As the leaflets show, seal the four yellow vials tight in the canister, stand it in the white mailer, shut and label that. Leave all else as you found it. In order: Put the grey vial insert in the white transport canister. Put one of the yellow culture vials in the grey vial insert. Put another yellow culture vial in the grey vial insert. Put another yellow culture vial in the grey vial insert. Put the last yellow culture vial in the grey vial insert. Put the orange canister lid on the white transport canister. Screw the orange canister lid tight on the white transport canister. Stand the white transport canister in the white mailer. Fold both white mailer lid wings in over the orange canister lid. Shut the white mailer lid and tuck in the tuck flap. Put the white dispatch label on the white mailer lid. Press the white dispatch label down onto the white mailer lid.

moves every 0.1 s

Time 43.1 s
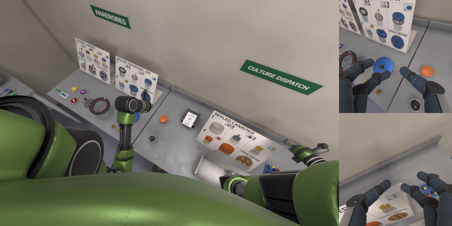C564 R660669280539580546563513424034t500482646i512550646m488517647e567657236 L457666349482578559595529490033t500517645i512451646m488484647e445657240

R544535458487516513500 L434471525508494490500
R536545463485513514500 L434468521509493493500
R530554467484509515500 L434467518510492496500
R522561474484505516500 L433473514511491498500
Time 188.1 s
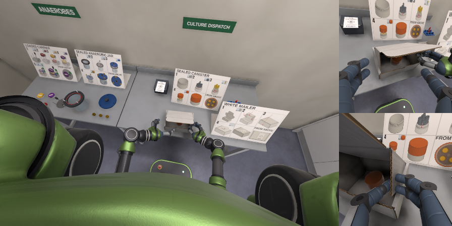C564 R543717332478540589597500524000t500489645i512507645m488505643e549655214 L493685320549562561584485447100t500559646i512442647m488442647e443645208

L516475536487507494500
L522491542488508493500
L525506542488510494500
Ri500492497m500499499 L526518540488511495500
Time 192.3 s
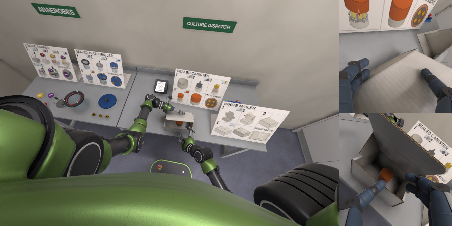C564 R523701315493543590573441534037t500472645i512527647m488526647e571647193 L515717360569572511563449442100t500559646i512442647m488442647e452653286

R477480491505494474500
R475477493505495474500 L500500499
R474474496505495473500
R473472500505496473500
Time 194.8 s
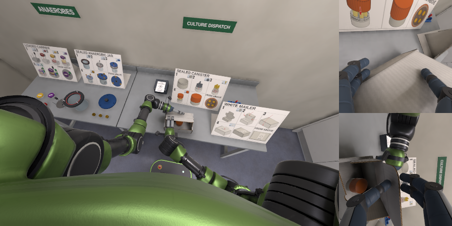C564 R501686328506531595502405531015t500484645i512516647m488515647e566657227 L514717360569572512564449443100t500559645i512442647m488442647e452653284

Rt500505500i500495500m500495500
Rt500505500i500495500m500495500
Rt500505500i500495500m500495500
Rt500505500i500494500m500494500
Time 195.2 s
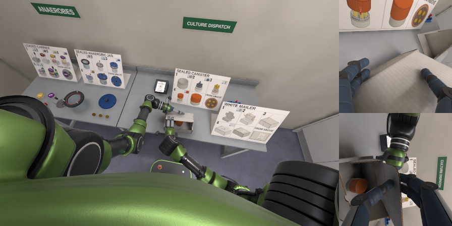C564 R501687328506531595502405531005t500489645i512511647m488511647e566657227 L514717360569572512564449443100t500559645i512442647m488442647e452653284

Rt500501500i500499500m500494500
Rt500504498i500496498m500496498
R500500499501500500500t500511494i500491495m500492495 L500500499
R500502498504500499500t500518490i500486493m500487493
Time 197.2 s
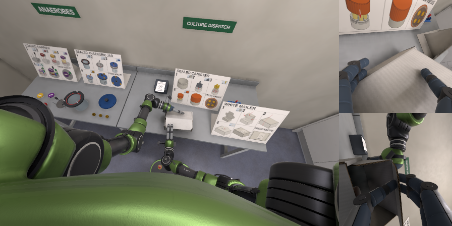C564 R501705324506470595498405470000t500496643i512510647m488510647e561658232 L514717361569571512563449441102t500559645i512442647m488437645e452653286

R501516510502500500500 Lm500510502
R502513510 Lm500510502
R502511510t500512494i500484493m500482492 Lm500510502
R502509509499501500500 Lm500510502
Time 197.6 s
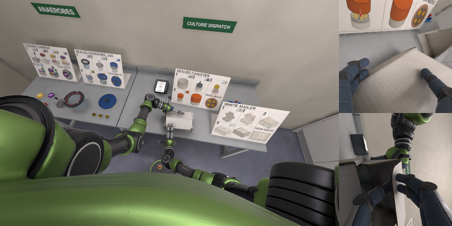C564 R501709326505468595498405468000t500493644i512508646m488509646e557658234 L514717360569572512563449441101t500559645i512442647m488440646e452653285

R501507508
Lm500509502
Lm500509502
Rt500516492i500486494m500484493
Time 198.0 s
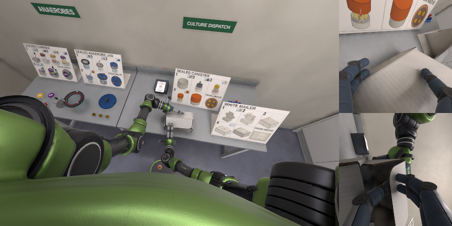C564 R501711328506468594497405468000t500491645i512508646m488509646e555658235 L514717361569572512563449442100t500559645i512442647m488441647e452653285

Lm500509502
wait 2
R500500500499499500500t500508496i500493497m500491496 L499501498500499501500m500510501
R499500500499498500500t500500499i500499500m500499500 L498501499500500502500
R499501500t500498500i500502500m500501500
R500502501498499501500t500498500i500503500m500503500 L499500499
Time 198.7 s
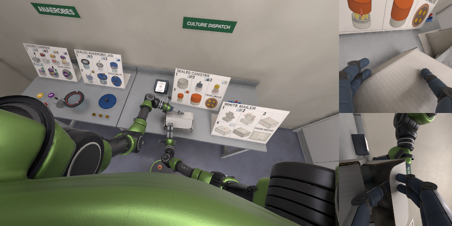C564 R501711328505468595498405468003t500489645i512509646m488510646e555658235 L514717361568572512564450441098t500559645i512442647m488445647e452653285

R500502501494500501500t500497500i500504500m500504500 Lm500505501
R501501500489500501500t500492500i500508500m500508500 Lm500504501
R501500500484500500500t500484500i500517500m500517500 Lm500503501
R501499499480500501500t500478500i500527499m500527499 L500499498500499500500m500502500
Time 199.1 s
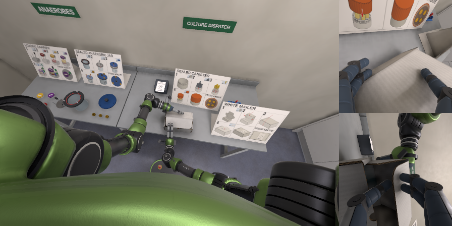C564 R501712328505476597498403476021t500481645i512519647m488520646e558658233 L514717361568573512564450441097t500559645i512442647m488446647e452653285

R500499499477500501500t500474500i500534497m500534497 Lm500501500
R500498499475500501500i500530496m500530496 L500500498m500499500
R500498498474500501500t500487500i500521497m500521497 L500500499500499500500t500501500m500499500
R500500498474500501500t500488500m500504500 Lm500499500
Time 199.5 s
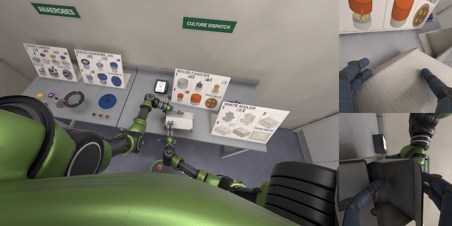C564 R501712328505497600499400497071t500464645i512552644m488552644e563657230 L513717361568573512564450441098t500559645i512442647m488445647e452653285

R500500497473500502500t500488500i500494502m500491503 L500500499499499500500m500499500
R500500498473500502500t500487500i500487503m500486503 Lm500498499
R500500497473500502500t500487500i500487503m500485503 Lm500498499
R501500499473500501500t500487500i500490502m500487502 Lm500498499
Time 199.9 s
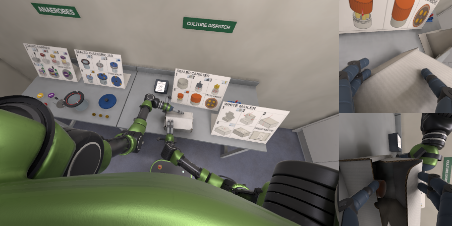C564 R501712328505527596501404527075t500456646i512549646m488549646e564657228 L514717361568573512564450442099t500560645i512442647m488444647e452653286

R500500500474500501500t500494499i500492501m500489501 L500500499500499499500m500497500
R500499501474499501500t500503500i500493501m500490501 Lm500498500
R499499502476499502500t500506500m500490500 L500500499m500499500
R499500503479499502500t500505500i500495500m500491500 Lm500501500
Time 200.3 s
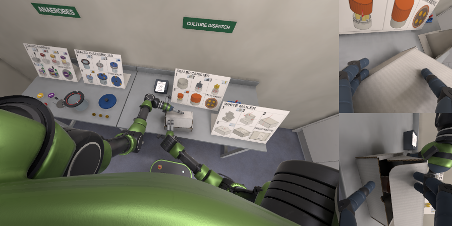C564 R501713327505551586502414551073t500453645i512542647m488543647e561658230 L514717362568572513564450442102t500560645i512442647m488440646e452653286

R499503503t500503500i500497500
R500507502491500501500i500499500 L500501497500500501500m500503501
R500512499i500501500m500497501 L500501497500502502500
R500515497i500502500m500500501 L500502496501503503500m500504501
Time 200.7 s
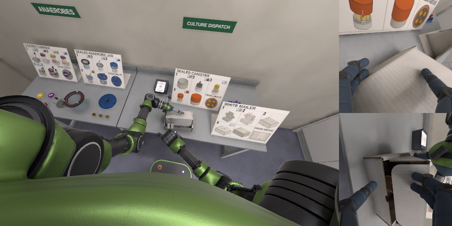C564 R501714327504560580503420560065t500455645i512539646m488536647e559658231 L514717361568573513564450441102t500560645i512442647m488440646e452653285

R500517495i500503500m500503500 L500502495502504504500
R500518494i500503501m500504500 L501502495503505505500
R500519493i500503501m500505500 L501503494504505505500t500499500m500504500
R500519493i500503501m500504500 L501503494505505506500
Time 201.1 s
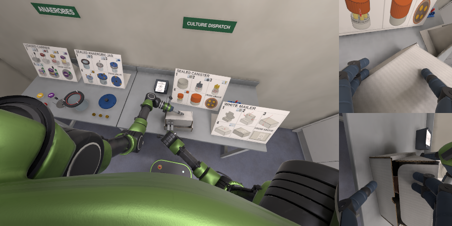C564 R501719325504561579503421561068t500455645i512542646m488539647e559658231 L514718360565575512563455437101t500560645i512442647m488441646e452653286

R500518493m500504500 L501503494505505506500
R500516494 L501502495504505505500m500504501
Ri500502500m500503500 L500502495503503504500
R500506498 L500501496
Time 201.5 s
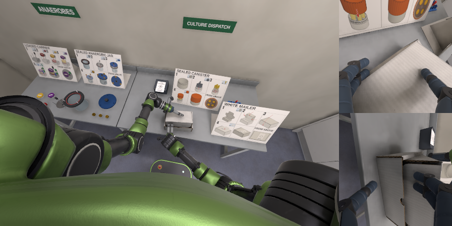C564 R501724323504561579503421561070t500455645i512543647m488542647e559658231 L514718360562578512562461432100t500559645i512442647m488442646e453653285

hold
Rm500502500
Rm500502500
hold
Rt500504500i500497500m500497500 Lt500501500i500499500m500502501
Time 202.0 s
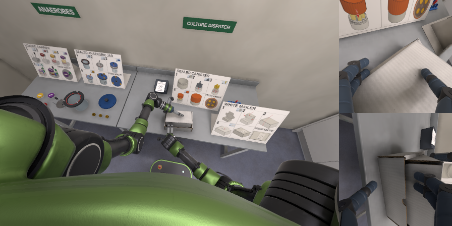C564 R501725323504561579503421561071t500455645i512543647m488543647e559658231 L514719359561578513563462432100t500559645i512442647m488442647e453653284

Rt500512500i500488500m500488500 L500501498502501502500t500502500
R500499499t500512500i500488500m500488500 L499502499504501504500
R500497494t500512500i500488500m500488500 L499503499505501506500
R500493489t500512500i500488500m500488500 L500504499506502507500m500501500
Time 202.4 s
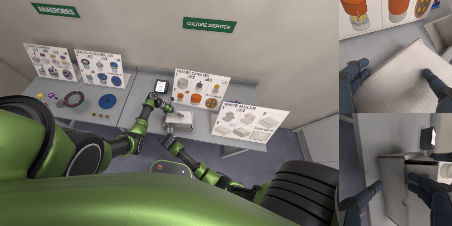C564 R501725322504561579503421561044t500469645i512530647m488530646e560658231 L513719360558580515563467430103t500562645i512441647m488443647e453653283

R499489483t500512500i500488500m500488500 L501505497506502508500m500499500
R499484481t500502500i500499500m500499500 L502505497507503508500m500498500
R499480481t500506499i500495499m500496499 L502505497508503508500t500498501m500498499
R499476483t500503500i500496500m500497500 L502506497509503509500m500498499
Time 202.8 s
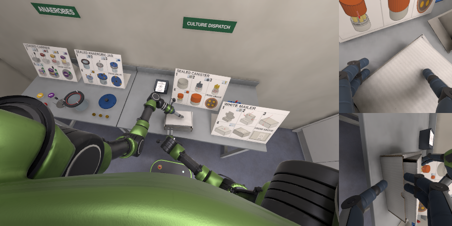C564 R500720317504562579503421562028t500477645i512523646m488522646e563657229 L514720359553583518563476426104t500562645i512441647m488442647e454654282

R499474484t500505500 L502506497509502509500t500498501
R499473486t500501500i500499500m500499500 L502505497508502508500t500497501
R499476488t500507498i500495499m500495499 L502504498506501506500
R500481490t500501500i500498500m500498500 L501503499505501505500
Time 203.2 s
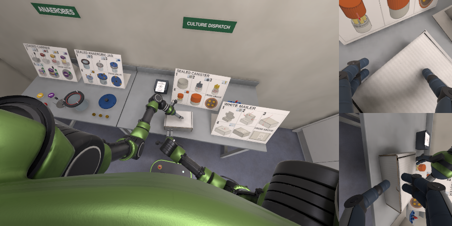C564 R500712313504562579503421562019t500483644i512518646m488518646e566657227 L514722359547585524563486424103t500561646i512441647m488441646e454655279

R500487494t500504499i500496499m500497499 Lt500497500
Rt500498501i500501500m500501500
Rm500501501
Ri500501501m500501501
Lt500497501
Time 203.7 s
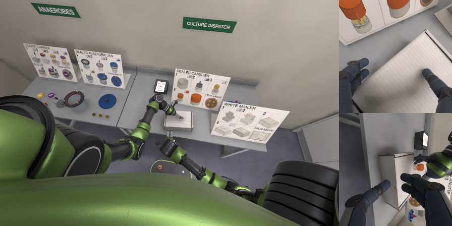C564 R500710312504562579503421562020t500481645i512518647m488518647e566657226 L514722359545586525563489423103t500562645i512441647m488441646e454655278

hold
L500499500t500496501
R500500499 L500492501
L500483503
L500473504502498500500t500499500
L498465503502497499500t500502500
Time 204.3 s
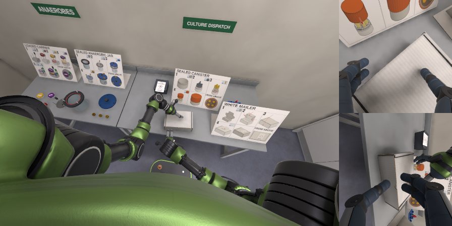C564 R500710312504562579503421562020t500481645i512518647m488518647e566657226 L514720359545586525563489423100t500558646i512441647m488441646e454655278

L493463499505494498500
L488463496506492498500
L487469494506492498500
L489475495505494498500
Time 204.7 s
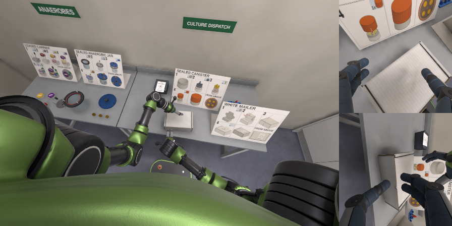C564 R500710312504562579503421562020t500481645i512518647m488518647e566657226 L511708360544583533569492428102t500560646i512441647m488441646e451656271

hold
L497492498
hold
hold
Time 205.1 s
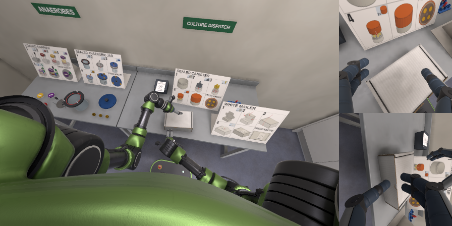C564 R500710312504562579503421562020t500481645i512518647m488518647e566657226 L510704359544582536571493429102t500560646i512441647m488441646e450657268

hold
hold
B503503500
B509510501
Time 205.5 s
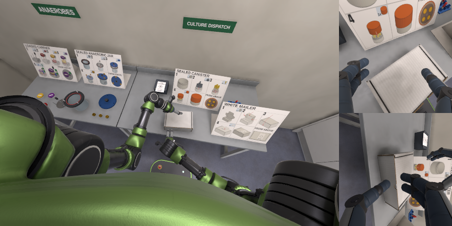C564 R500710312504562579503421561020t500481645i512518647m488518647e566657227 L509704359544582536571493429102t500560646i512441647m488441646e450657268

B519520501
B529530502
B537538502
B542544503
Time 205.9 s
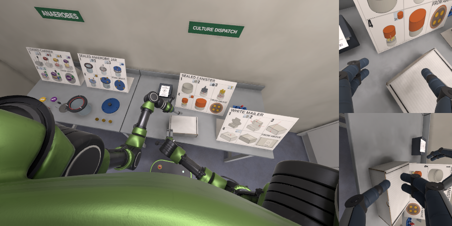C564 R499710313504561579503421561020t500481645i512518647m488518647e565657229 L509704360544582537571494429102t500560646i512441647m488441646e449657270

B544547502
B544547502
B540543502
B535537503
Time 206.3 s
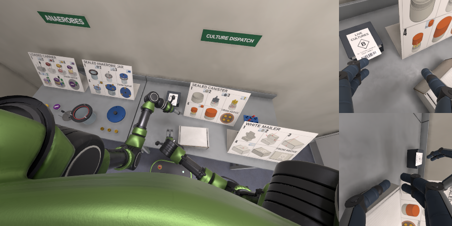C564 R500710311504562578503421562020t500481645i512518647m488518647e569657223 L510704358544582536570493429102t500560646i512441647m488441646e453657264

B527529502
B519519501
B508509500
hold
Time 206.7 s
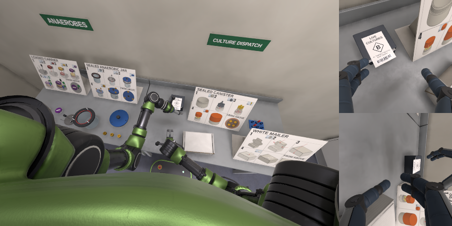C564 R501710311504562578503421562020t500481645i512518647m488518647e568657224 L511704358545582536570493429102t500560646i512441647m488441646e452657265

hold
hold
L499500501500499500500
hold
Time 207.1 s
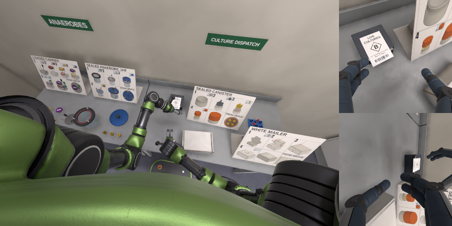C564 R500710313504561579503421561020t500481645i512518647m488518647e566657227 L509704360544582537571493430102t500560646i512441647m488441646e450657269

L498501502
hold
hold
hold
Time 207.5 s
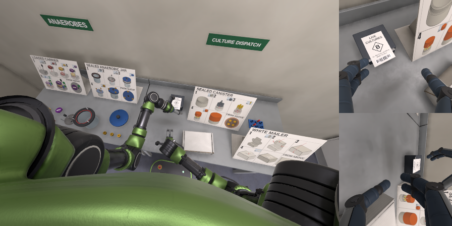C564 R500710312504562579503421562020t500481645i512518647m488518647e567657226 L510704359544582537571493430102t500560646i512441647m488441646e451657267

L501499498
hold
hold
hold
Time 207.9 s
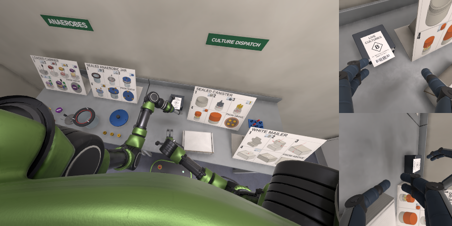C564 R500710312504562579503421562020t500481645i512518647m488518647e566657226 L510704359544582537571493430102t500560646i512441647m488441646e450657268

R502500511502501499500 L500487500501500499500t500499499i500501500m500501500
R505501524504503499500 L501473501503499498500t500498500i500502500m500503500
R508501543509506497500 L503453502506499496500t500499500i500501500m500501500
R510500558513509496500 L503440503510498494500
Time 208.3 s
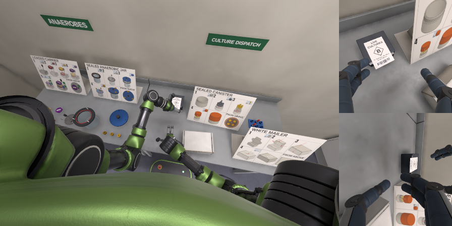C564 R501710320508558581504418557020t500481645i512518647m488518647e564657228 L510696360546580540571494430100t500559646i512442647m488442646e450657267

R511499568516512495500 L504430505512498493500
R512498572517513495500 L503426505513498492500
R512498574518513495500 L504424505514498491500
R513499573518513494500 L504424505514498491500
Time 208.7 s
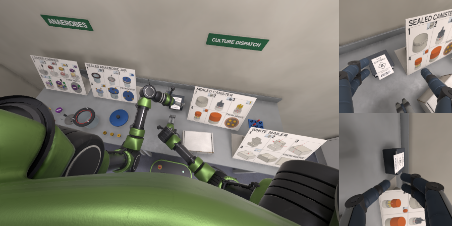C564 R505710340520544588506410544020t500481645i512518647m488518647e554658236 L511676362550571550572497431100t500559646i512442647m488442646e450657265

R512504568518512495500 L504428504513498491500
R510509559516511495500 L504433504511498492500
R507515542512508497500 L504446503508498494500
R505517526507506498500 L503460502506499496500
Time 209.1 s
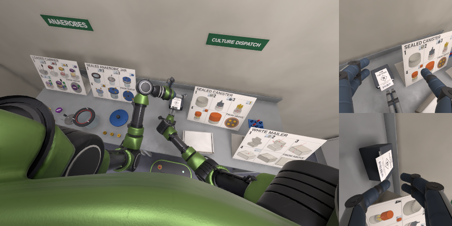C564 R509713360534526591505404526020t500481645i512518647m488518647e544656249 L512653364554559559574499433100t500559646i512442647m488442646e450657266

R502513512504503499500 L502475501
hold
hold
L501498498
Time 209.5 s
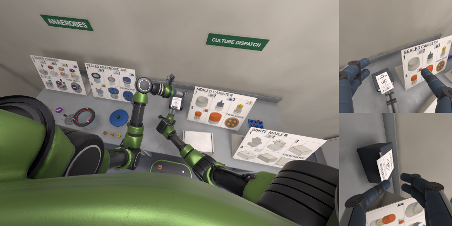C564 R509715362536524590505403523020t500481645i512518647m488518647e541655253 L513649364555557561574500433100t500559646i512442647m488442646e450657268

R501500499
hold
hold
hold
L501500498
R501500498
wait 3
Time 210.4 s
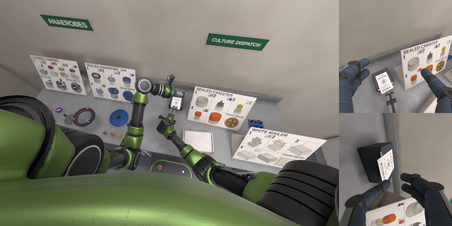C564 R510716362535524590505403524020t500481645i512518647m488518647e541655253 L513649364555557561574500433100t500559646i512442647m488442646e450657267

R501508500
R501517502
R501525504
R501527507
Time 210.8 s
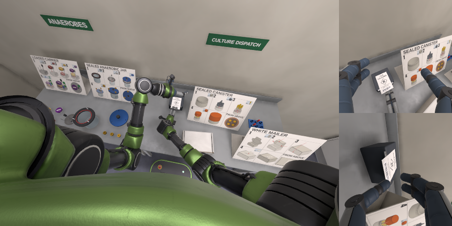C564 R510719363536523590504403523020t500481645i512518647m488518647e540654254 L513649364555557561574500433100t500559646i512442647m488442646e450657267

R502522511
R503514514
R503507516
R503503515 L501499498
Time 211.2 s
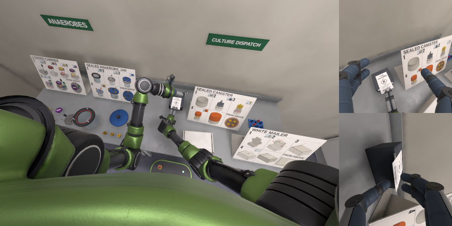C564 R511725367536523590504403523020t500481645i512518647m488518647e536652260 L513649364555557561574500433100t500559646i512442647m488442646e450657267

R503501511
hold
R501499502
hold
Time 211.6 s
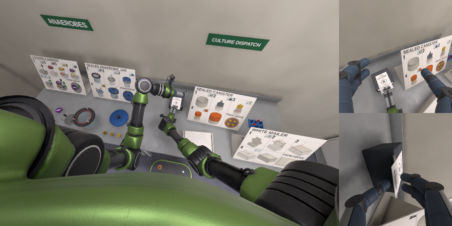C564 R511726370536524590505403524020t500481645i512518647m488518647e535651263 L513649364555557561574500433100t500559646i512442647m488442646e450657267

hold
Rt500503500i500495500m500496500
Rt500504500m500495500
Rt500504500i500494500m500495500
Rt500504500i500494500m500495500
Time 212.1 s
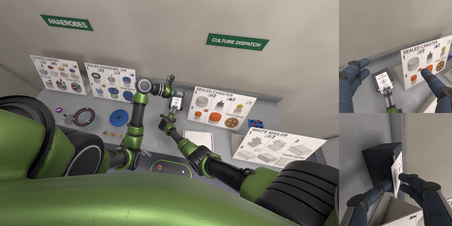C564 R511726370535524590505403524012t500485645i512513647m488514647e535651263 L513649364555557561574500433100t500559646i512442647m488442646e450657267

Rt500504500i500494500m500495500
Rt500504500i500494500m500495500
Rt500504500i500494500m500495500
Rt500504500m500495500
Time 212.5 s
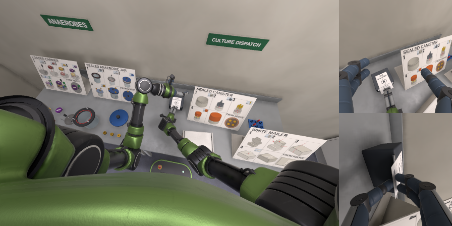C564 R511726370535524590505403524002t500489645i512507647m488509647e535651263 L513649364555557561574500433100t500559646i512442647m488442646e450657267

Rt500504500i500499499m500495500
Rt500505500i500499499
Rt500502499i500495498m500498499
Rt500505497i500492497m500495497
